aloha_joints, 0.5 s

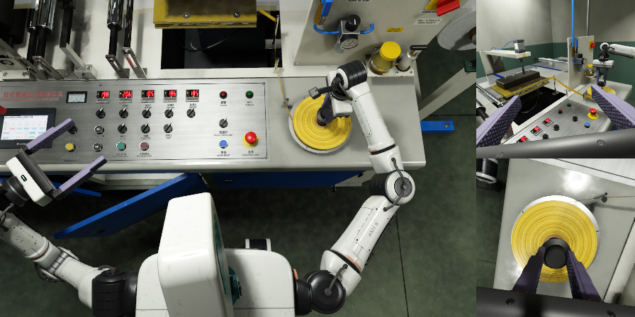R joints 85 42 -71 67 -100 103 -72, 570 -341 915, 0 0 -100, 100 8 0, 39. L joints 12 45 47 120 -70 86 -16, 407 327 1155, 67 -73 -13, -73 -68 9, 128. Torso joints 298. Camera 152 -54 1984, 24 0 -97, -1 -100 -1
[0.215, 0.785, 0.828, 2.098, -1.229, 1.495, -0.282, 1.00, 1.487, 0.738, -1.237, 1.164, -1.741, 1.798, -1.258, 0.30, 0.298]

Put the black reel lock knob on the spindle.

[0.214, 0.785, 0.828, 2.098, -1.228, 1.495, -0.282, 1.00, 1.457, 0.742, -1.243, 1.174, -1.748, 1.766, -1.254, 0.23, 0.298]
